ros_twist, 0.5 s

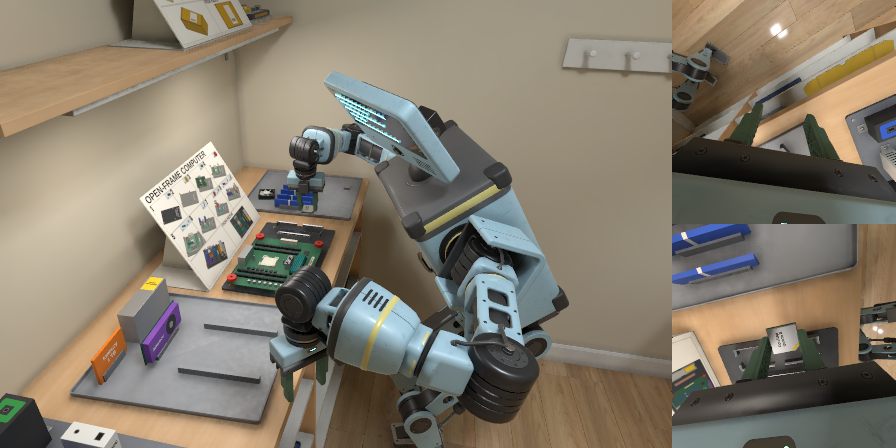R 394 -345 81, -5 -12 -99, -96 29 2, 37. L 459 411 112, 0 0 -100, 89 46 1, 58. Base. Camera 492 1002 786, -12 -86 -50, -99 13 2

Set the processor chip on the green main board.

right_twist: {linear: {x: 0.138, y: 0.241, z: 0.010}, angular: {x: 0.15, y: -0.06, z: -0.05}}
right_gripper: {position: 0.032}
left_twist: {linear: {x: 0.000, y: 0.000, z: 0.000}, angular: {x: 0.00, y: 0.00, z: 0.00}}
left_gripper: {position: 0.058}
cmd_vel: {linear: {x: 0.000, y: 0.000}, angular: {z: 0.000}}
